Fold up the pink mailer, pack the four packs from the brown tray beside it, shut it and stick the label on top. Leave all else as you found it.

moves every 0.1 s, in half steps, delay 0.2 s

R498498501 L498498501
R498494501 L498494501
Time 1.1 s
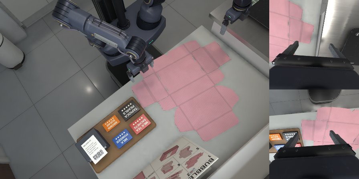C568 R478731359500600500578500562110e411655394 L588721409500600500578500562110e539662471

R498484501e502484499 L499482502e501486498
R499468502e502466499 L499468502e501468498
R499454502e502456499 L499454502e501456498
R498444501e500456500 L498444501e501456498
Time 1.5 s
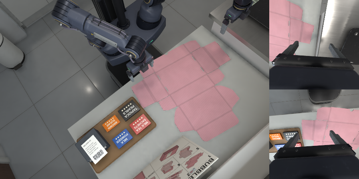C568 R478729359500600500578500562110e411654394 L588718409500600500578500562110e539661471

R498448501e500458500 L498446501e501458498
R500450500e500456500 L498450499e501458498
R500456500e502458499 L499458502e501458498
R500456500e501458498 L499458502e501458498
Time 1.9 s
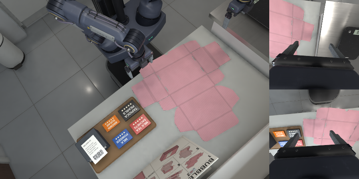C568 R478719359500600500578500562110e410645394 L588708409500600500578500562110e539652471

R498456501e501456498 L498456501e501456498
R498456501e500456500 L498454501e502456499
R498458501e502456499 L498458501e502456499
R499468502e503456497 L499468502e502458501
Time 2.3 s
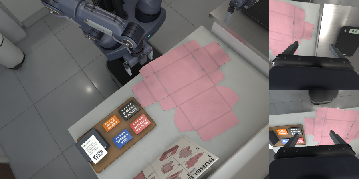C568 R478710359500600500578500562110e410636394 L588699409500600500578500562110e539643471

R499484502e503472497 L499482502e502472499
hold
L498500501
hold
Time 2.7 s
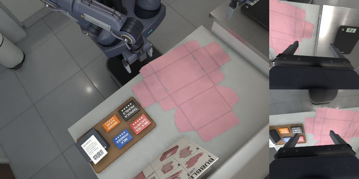C568 R478705359500600500578500562110e411628394 L588694409500600500578500562110e539635471

hold
hold
B500493499
R498498501 B499479498
B498465497
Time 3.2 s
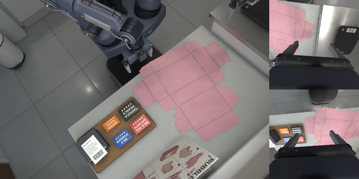C568 R478705359500600500578500562110e411628394 L588694409500600500578500562110e539635471

B497460497
B498468498
B499484499
hold
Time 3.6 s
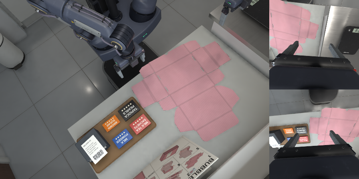C568 R468705351500600500579500561110e401628388 L578694401500600500579500562110e530635463

hold
hold
hold
hold
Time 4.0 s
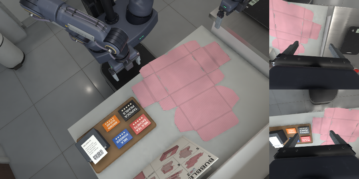C568 R465704350500600500579500561110e398628385 L576694399500600500579500562110e527635461

hold
hold
R519530485497500497460 L503526468501500490460
R537562465493500496460 L508556436502500480460
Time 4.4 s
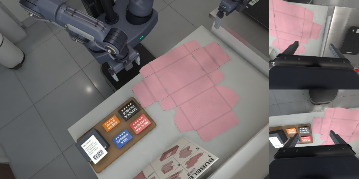C568 R465705349500600500579500561110e397628385 L575694399500600500579500561110e527635461

R549580452493500496460 L511582424503500476460
R551578452491500493460 L514588435502500478500
R548576456492500491460 L516592453500500479460
R548576458492500491460 L519598464499500481460
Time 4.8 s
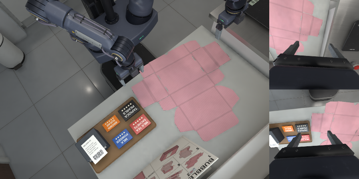C568 R471715344502600497579500561086e405630380 L576704389510599502578491561099e527638453

R548578456491500493460 L522604473501500484460
R548578456491500493460 L522604475499500487460
R545580459491500493472 L522604481499500487460
R540582464493500494500 L521602485501500490500
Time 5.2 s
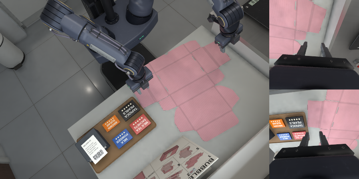C568 R481731334506599492579500561028e416635371 L580724380523597503577480561041e529643444

R534590470493500496500 L520606489500500492500
R524590476495500496500 L521602492500500494500
R514578487 L515588498
R504562493 L510570501
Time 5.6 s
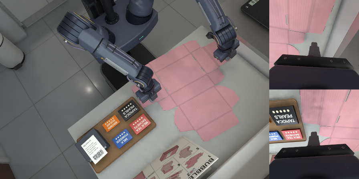C568 R490748326509599487579500561000e428643364 L585746376530595504575474561000e532652434

R501540498 L506544502
R500524500 L501522502
R499514502 L499510502
R498512501 L498510501
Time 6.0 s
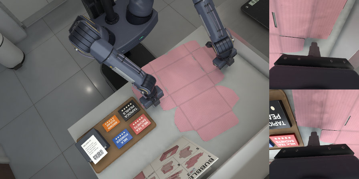C568 R492762324510599486579500561000e435650359 L588762376531595504574473561000e535659428

L500508500
hold
hold
R494504513 L494500513
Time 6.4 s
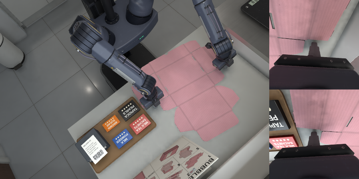C568 R492764324511598486579500561000e436651359 L588763376531595504574473561000e536660427

R489502524 L488500526
R486502533 L483500539
R485502537 L481500543
R483502545 L477500552
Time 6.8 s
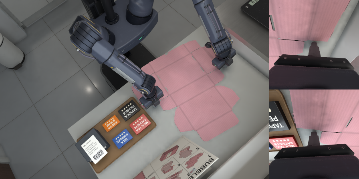C568 R491764325511598486579500561000e436650360 L587763378531595503575473561000e535659428

R478502554 L473500563
R477502560 L469500570
R477502558 L470500568
R482502549 L476500555
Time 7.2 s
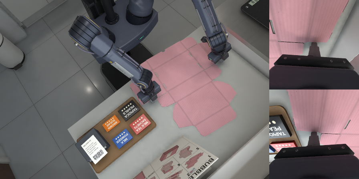C568 R488764333511598485579500561000e436646364 L583763387532595503574473561000e533653433

R487496538502498501540 L480496540500500500540
R498468529499492502540 L476476510500500500540
R510438524497484503540 L466454482499502502540
R508440531494476507540 L445452474500504508540
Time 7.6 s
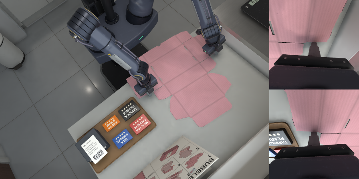C568 R485764342511598485579500562000e435643368 L578763399532595503574473561000e531647438

R503464547491468508540 L428468483500504515540
R497486555490464507540 L419484493499506516540
R496490557490462507540 L416490496499506518540
R496492557490462507540e499486525 L411492499499508518536
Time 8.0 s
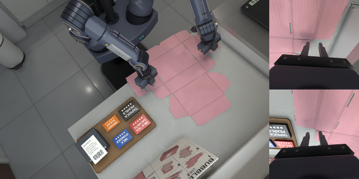C568 R486754349510598483568506573039e431637374 L568756395527596503577477560039e527642442

R496492557490464507540 L413494500499508518500
R496492557488464507500 L413496500499506518500
R496492557490464505500 L416498501499506518500
R496494557490462505500 L418508501499506518500
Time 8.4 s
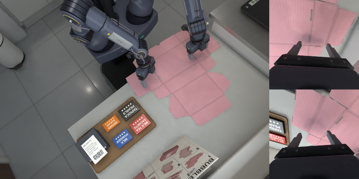C568 R486752360510597478545515588097e431634380 L551754395514599501582488556090e525639446

R496494557490462507500 L427522500499506516500
R496492557490462507500 L454536499501504511500
R495492559490464507500 L479542500500502506500e519522476
R496492557490464507500 L496536501
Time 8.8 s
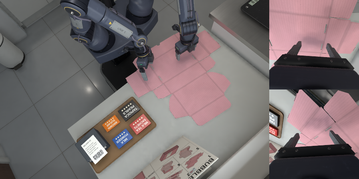C568 R485751372512596474520524595108e432632387 L535756395502600500585498552090e524638446

R497494560488462507500 L499526502
R496494557488464507500 L499520502
R496494557490464507500 L499518502
R498494558490464507500
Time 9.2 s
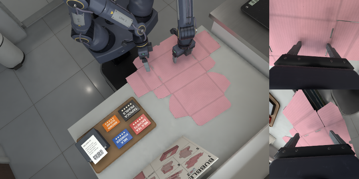C568 R485749383515594469493532595108e432630393 L532763394500600500586500552090e527642442

R498500556490462507500
R499512554490464507500
R501528548491466508500
R502546530494478505500
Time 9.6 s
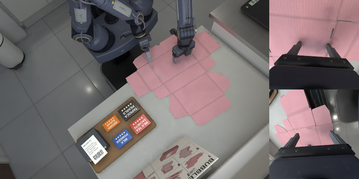C568 R484749395518592466468538587108e434629399 L532764395500600500586500552089e527642441

R502554509
R501540498
hold
hold
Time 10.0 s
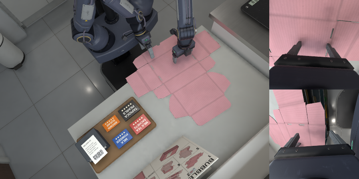C568 R484757402521591465453541578108e444632406 L532764395500600500586500552089e527642441

hold
hold
R507520483
R513536468
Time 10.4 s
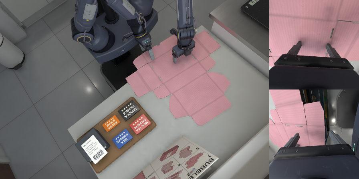C568 R485759401521591465453540578108e446633407 L532764395500600500586500552089e527642441

R515524469500498500500
R510498478
R505478489
R505470491
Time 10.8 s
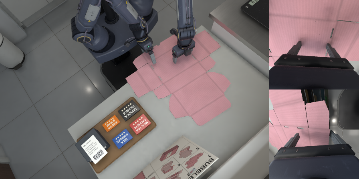C568 R487764397521592465452540578108e451636407 L532764395500600500586500552089e527642441

R505462489
R508454486
R514452481
R518452474
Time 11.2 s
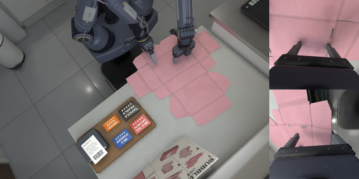C568 R487759395521592466452540578109e446634403 L532764394500600500585500552089e527642441

R522454467
R526458460501502498500
R530466454510500495500
R531474449520498489500
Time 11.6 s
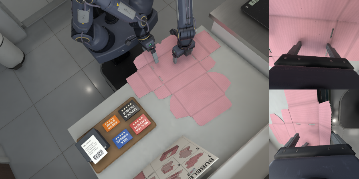C568 R490750390521592466452540578109e437631397 L532764394500600500585500552089e527642441

R530488446525496484500
R533500445521494483500
R532514447517496486500
R530524453511498491500 L499518504
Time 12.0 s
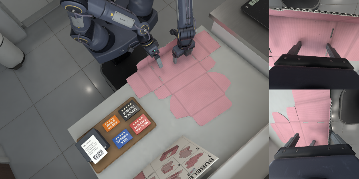C568 R496745381526594477453533582109e430631386 L532764394500600500585500553089e527642441

R523528463
R518528472
R511518482
R508512488
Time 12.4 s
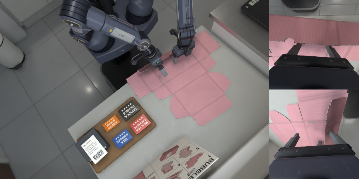C568 R501750372532594486453529584109e431636377 L532764394500600500585500553089e527642441

hold
R504504493
R493486509
R480468527
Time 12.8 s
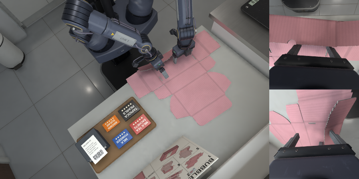C568 R502751371532594488453527584109e432637374 L532764394500600500585500553089e527642441

R455470549
R433486558
R428510533500498500500
R435526500503498503500
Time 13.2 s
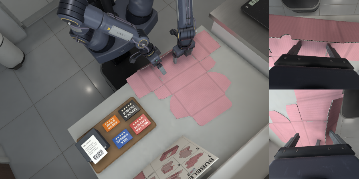C568 R498747376533593486453529584108e427633379 L532764394500600500585500553089e527642441

R441536481505500504500
R446534476507500504500
R467524461508498502500
R494514448510498503500
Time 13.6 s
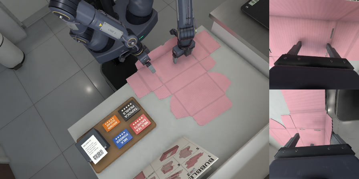C568 R484751378532594488452527584108e423631382 L532764394500600500585500553089e527642441

R524504446514498502500
R546500455518498503500
R567498471518498503500
R577500491516498503500
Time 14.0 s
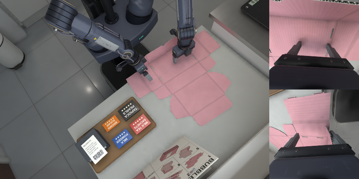C568 R482755369530595495451520585108e418636370 L532764394500600500585500553089e527642441

R573504513514498502500
R564508529512498503500
R551512546510498503500
R539514553508500502500
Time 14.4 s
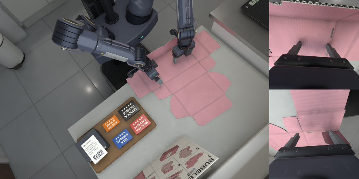C568 R496755366528596507449508586108e423645359 L532764394500600500585500553089e527642441

R522514554506500502500
R511514549504500501500
R502510530
R501504513
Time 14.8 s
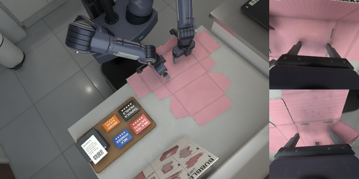C568 R504758376525596513448502586108e432649359 L532764394500600500585500553089e527642441

hold
R499496496
R493478475499500498500
R482456453497502497500
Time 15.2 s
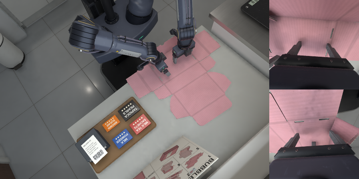C568 R504759380525596514448501585108e434649360 L532764394500600500585500553089e527642441

R463438448
R451432453
R470430458499502504500
R504436457498506508500
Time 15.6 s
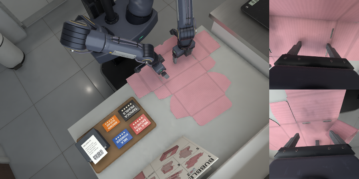C568 R501752372527596512449503586108e425646359 L532764394500600500585500553089e527642441

R533466443499512512500
R545498423498516514500 L499514504
R550522414499516516500 L494502505
R550526412497516516500 L491490510
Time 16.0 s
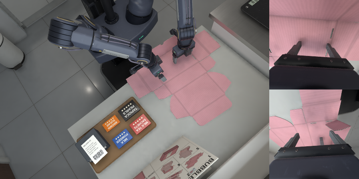C568 R500739362523597510452502588108e419643360 L532764394500600500585500552089e527642441

R548526414497518516500 L480488527
R545522415496518515500e569562478 L472492540
R545524415496518515500 L478504533
R548528414497518516500 L489514516
